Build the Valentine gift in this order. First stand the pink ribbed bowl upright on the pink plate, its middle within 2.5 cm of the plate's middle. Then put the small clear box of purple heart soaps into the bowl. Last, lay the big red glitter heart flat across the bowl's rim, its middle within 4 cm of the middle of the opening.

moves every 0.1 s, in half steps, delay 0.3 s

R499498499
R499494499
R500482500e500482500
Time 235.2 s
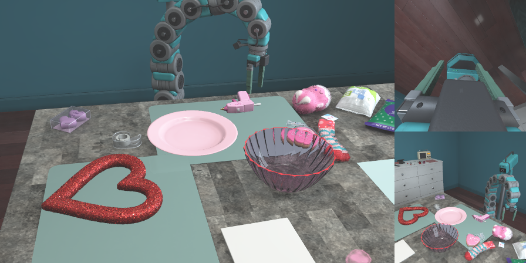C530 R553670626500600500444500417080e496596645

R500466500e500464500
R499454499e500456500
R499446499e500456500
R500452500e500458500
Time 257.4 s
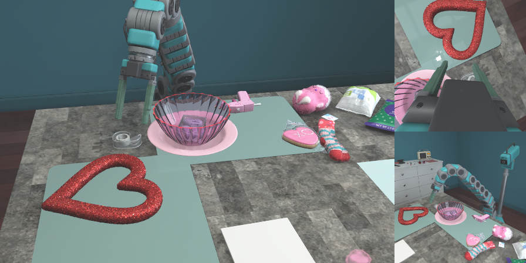C530 R456630488483588456406499534062e478594574

R441540452492504503500
R461534466
R474528481
R487514490
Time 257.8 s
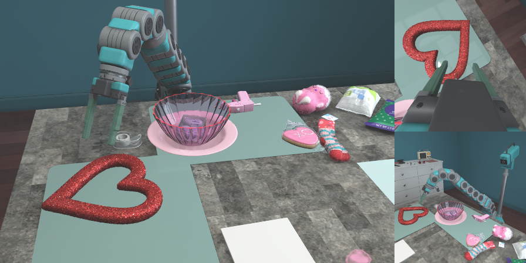C530 R439637474478584451409500541062e470604561

hold
hold
hold
hold
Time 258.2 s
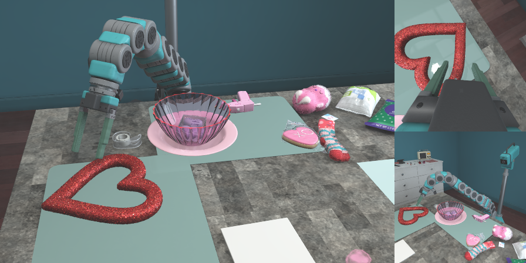C530 R434642470477583450409500541059e466609558

hold
R496512493
R492526485
R489540476
R488544475
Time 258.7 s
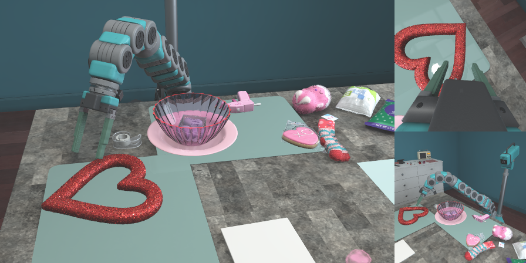C530 R434642470477583449409500541059e466608558

R487540476
R490526482
R495512490
hold
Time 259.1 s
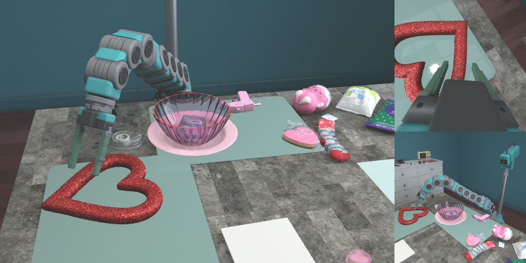C530 R431652464477583450409500541059e465614554

hold
R500498503499500499493
R500498503
hold
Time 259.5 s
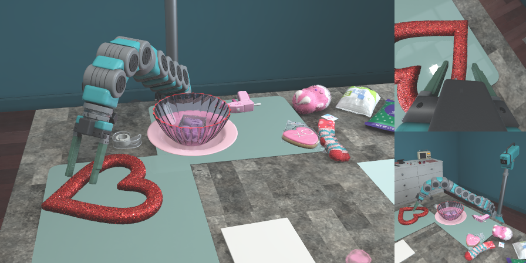C530 R430655462477583449409500541059e464617552

R500496503500500500493
R500496503500500500493
R500498503500500500493
R500498503500500500493
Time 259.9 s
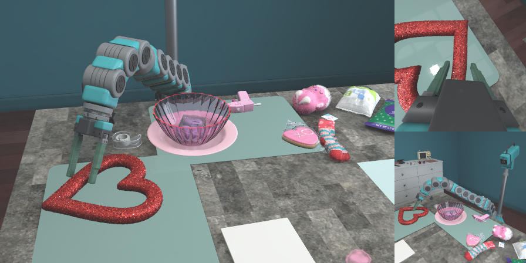C530 R430655462477583449409501541049e464617552

R500498503500500500493
R500498503500500500493
hold
R500498500500500500493
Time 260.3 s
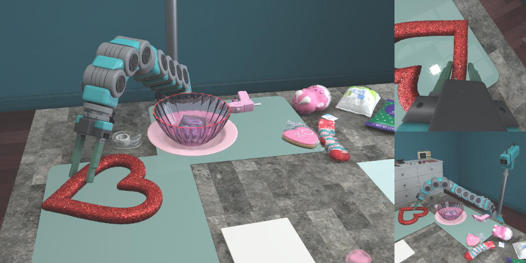C530 R430655462477583449409500541035e464617552

hold
hold
hold
R500482506497500500500
R503464508496500502500
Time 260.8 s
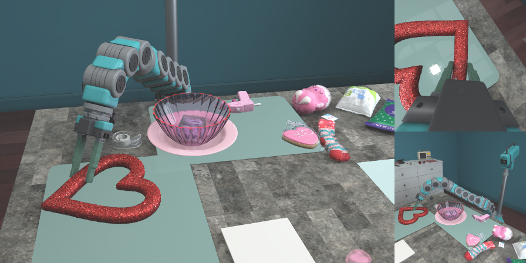C530 R430655462477583449409500541034e464617551

R508444515496500502500
R513430521e499470516
R522418538e497446535
R537416554e504432551
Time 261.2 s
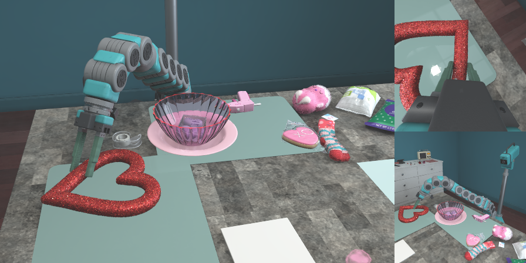C530 R431650463477582448409500541034e465616553

R550428569503500497500e515430563
R555444576506500497500
R555466573
R546484565
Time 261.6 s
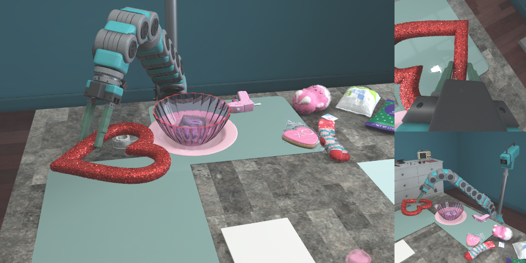C530 R438633471476581447409500541034e466604560

R541492561
R550494569
R562496583
R568494591
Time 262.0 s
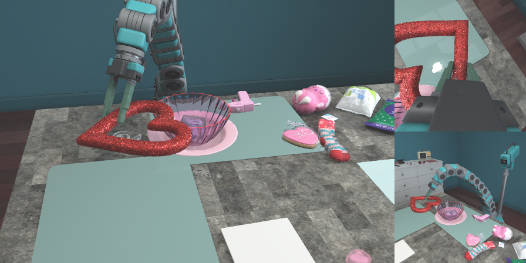C530 R449627486476582448409500541034e470589578

R568498594
R569500593
R569500590
R562498583
